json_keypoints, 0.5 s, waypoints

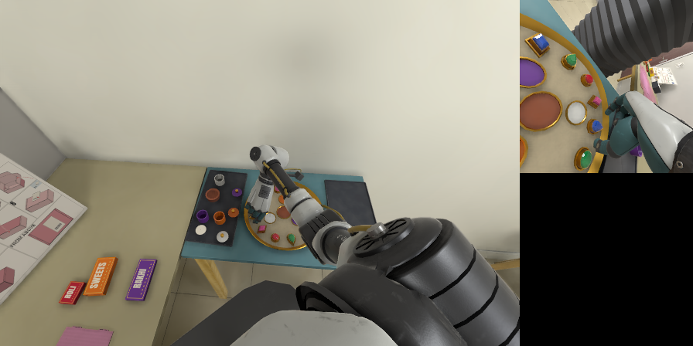R 402 -282 819, 23 24 -94, -73 68 0, 33, tips 15 14 124, 15 80 125, 7 43 71, -10 41 62, -22 40 56. Base. Head -36 50. Camera 54 -50 1547, 52 -37 -77, -58 -81 0
{"arm": {"points": [374.9, -311.4, 932.0, 421.5, -300.2, 818.9, 383.1, -264.1, 818.9], "thumb": [14.7, 13.7, 124.1], "index": [15.2, 79.8, 125.3], "middle": [6.7, 43.2, 71.2], "ring": [-10.3, 40.8, 61.6], "little": [-21.7, 40.0, 55.8]}, "base": [0.0, 0.0, 0.000], "head": [-0.623, 0.872]}

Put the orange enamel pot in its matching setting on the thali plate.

{"arm": {"points": [463.1, -177.9, 954.3, 476.6, -200.4, 834.3, 456.7, -151.7, 834.5], "thumb": [14.8, 13.7, 124.2], "index": [15.2, 79.9, 125.3], "middle": [6.1, 43.3, 73.6], "ring": [-10.3, 40.7, 65.7], "little": [-21.3, 40.0, 58.0]}, "base": [0.0, 0.1, 0.000]}
